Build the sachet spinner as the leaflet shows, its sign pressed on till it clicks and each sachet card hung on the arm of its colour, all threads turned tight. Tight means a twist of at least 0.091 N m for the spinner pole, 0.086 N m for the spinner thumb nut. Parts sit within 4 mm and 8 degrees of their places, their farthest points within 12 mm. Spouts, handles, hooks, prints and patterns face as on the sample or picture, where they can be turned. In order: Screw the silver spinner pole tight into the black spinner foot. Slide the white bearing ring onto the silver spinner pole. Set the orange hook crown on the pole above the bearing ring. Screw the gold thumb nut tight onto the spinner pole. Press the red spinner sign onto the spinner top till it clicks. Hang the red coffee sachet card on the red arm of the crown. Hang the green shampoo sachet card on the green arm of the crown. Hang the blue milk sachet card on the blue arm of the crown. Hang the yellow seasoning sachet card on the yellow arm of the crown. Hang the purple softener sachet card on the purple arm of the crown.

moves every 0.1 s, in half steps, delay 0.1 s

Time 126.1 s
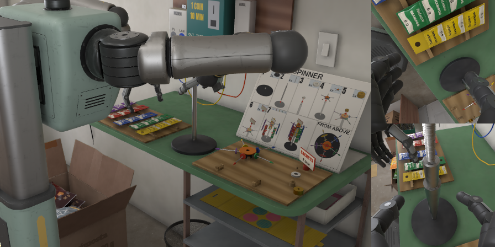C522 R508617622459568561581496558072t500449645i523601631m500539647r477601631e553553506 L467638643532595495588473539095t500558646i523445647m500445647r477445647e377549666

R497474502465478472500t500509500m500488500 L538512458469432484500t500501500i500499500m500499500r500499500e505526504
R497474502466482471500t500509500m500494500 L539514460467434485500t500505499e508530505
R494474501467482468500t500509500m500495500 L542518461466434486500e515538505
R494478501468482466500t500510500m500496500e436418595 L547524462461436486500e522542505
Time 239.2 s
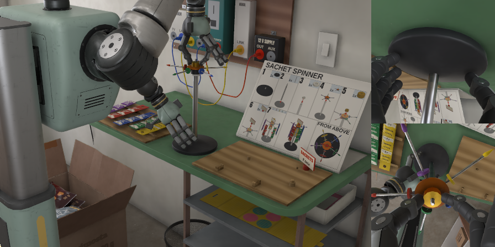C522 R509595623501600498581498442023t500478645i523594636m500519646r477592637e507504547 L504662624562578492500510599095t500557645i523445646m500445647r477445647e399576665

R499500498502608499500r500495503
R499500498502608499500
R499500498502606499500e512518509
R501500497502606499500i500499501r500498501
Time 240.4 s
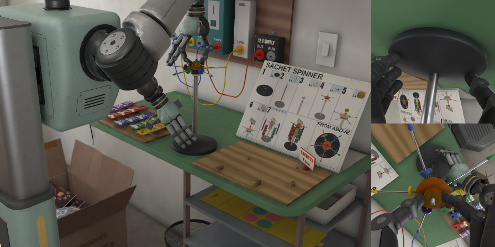C522 R509595623501600498400501494023t500478645i523593637m500519646r477586641e512509549 L504662624562578492500510599095t500557645i523445646m500445647r477445647e399576665

R500500500502608496500e499504503
R502500499502608499500e496502505
R501500497502608499500e500504504
R498500497502608499500e500504504
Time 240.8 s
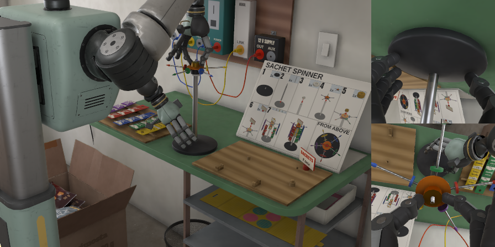C522 R509596623501600498427502568023t500478645i523593637m500519646r477586641e512510549 L504662624562578492500510599095t500557645i523445646m500445647r477445647e399576665

R499500498503608498500e498500504
R501500497502608499500e499504503
R501498497502608499500e499504503
R499500498502610499500e502506503
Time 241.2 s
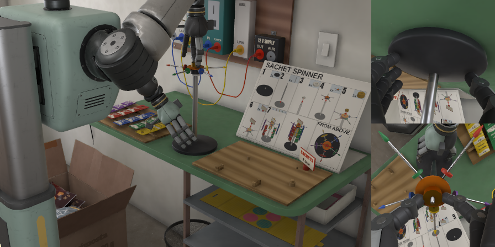C522 R509596623501600498500502600023t500478645i523593637m500519646r477586641e512510549 L504662624562578492500510599095t500557645i523445646m500445647r477445647e399576665

R499500498503604498500e502504503
R499500498502584499500 Lt500499501
R499498498502562499500
R498500501502534499500
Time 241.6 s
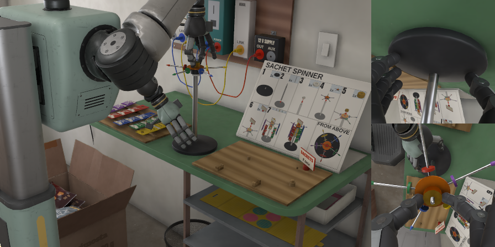C522 R509596623502600498560501580023t500478645i523593637m500519646r477586641e513511550 L504662624562578492500510599095t500558645i523445646m500445647r477445647e399576665

hold
hold
hold
R500498500501496502500t500504499i500501499m500495499
R500498500501490502500t500501500i500501500m500498500
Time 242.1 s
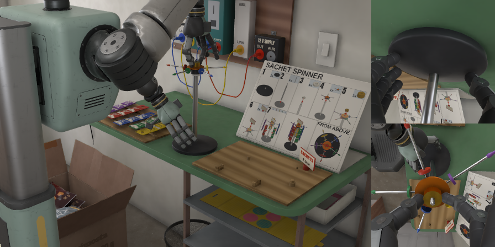C522 R509596623502600498564500577023t500478645i523593637m500519646r477586641e514512550 L504662624562578492500510599095t500558645i523445646m500445647r477445647e399576665

R498498501500480500500t500499500m500501500e490492503
R498498501500472500500i500501500
R498500501500474500500m500501500
R500500500498480501500t500499500m500501500
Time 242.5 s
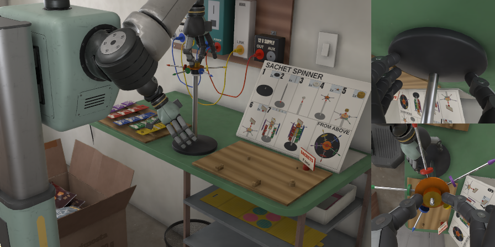C522 R509595623501600498551501586027t500476645i523593637m500520647r477586641e513510549 L504662624562578492500510599095t500557645i523445646m500445647r477445647e399576665

Rt500497500m500503500
Rt500496500m500504500
Rt500497499 Lt500499500
Ri500502498r500502499
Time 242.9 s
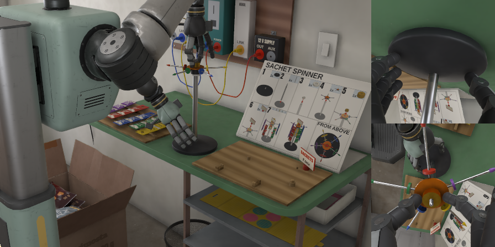C522 R509595623501600498546501589032t500473645i523592638m500523647r477586641e512510550 L504662624562578492500510599095t500557645i523445646m500445647r477445647e399576665

Rt500503500i500511491m500498500r500516489
Rt500505500m500495500
R500500496m500495500r500512491 Li500499500
Rt500505500m500495500
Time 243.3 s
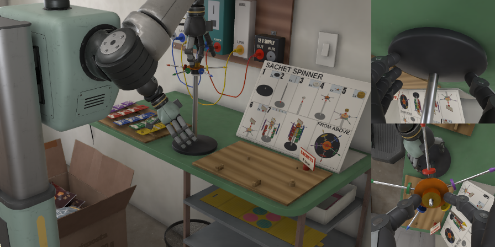C522 R509596623501600498546501589029t500475645i523600632m500521647r477600631e512510550 L504662624562578492500510599095t500557645i523445646m500445647r477445647e399576665

Rt500503499i500501499m500495498r500501499
R501498497502502499500t500513496i500498502m500480492r500498502
R501498497502508499500t500522490i500495504m500467482r500495504
R501498497500514500500t500525488i500494505m500464479r500494505
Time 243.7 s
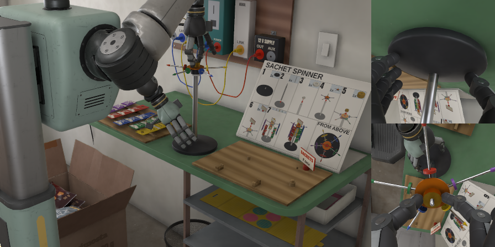C522 R509596623502600498547501588023t500477645i523601631m500518646r477601631e513510549 L504662624562578492500510599095t500557645i523444646m500445647r477445647e399576665

R501498497500518500500t500526488i500494505m500463479r500494505
R501498497500518500500i500494505r500494505
R501498497500514500500i500494505m500463479r500494505
Ri500494504r500494504
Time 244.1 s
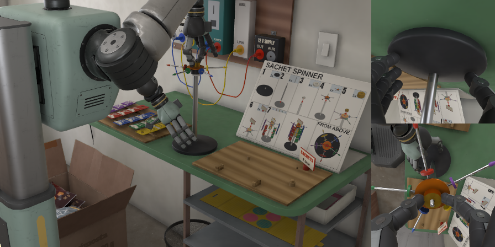C522 R509596623501600498557501582021t500479644i523594636m500518646r477594636e513511550 L504662624562578492500510599095t500557645i523444646m500445647r477445647e399576665

hold
Ri500497502m500463480r500497502
Rt500525489i500496502r500496502
Rt500519492i500497502m500471486 Lt500500501
Rt500507498i500499500m500490497r500499500
Rt500499500i500503498m500500501r500503498
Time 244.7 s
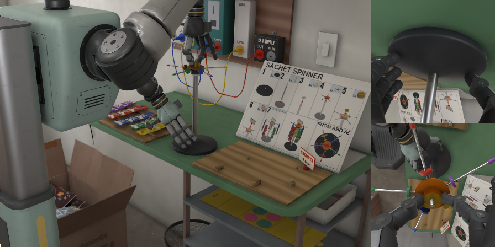C522 R509596623501600498558501581022t500478644i523586641m500518646r477586641e513511550 L504662624562578492500510599095t500557645i523444646m500445647r477445647e399576665

R501498497500502500500m500501500
Rt500499500
Rm500500499
Rt500499500m500501499
hold
Rt500499499
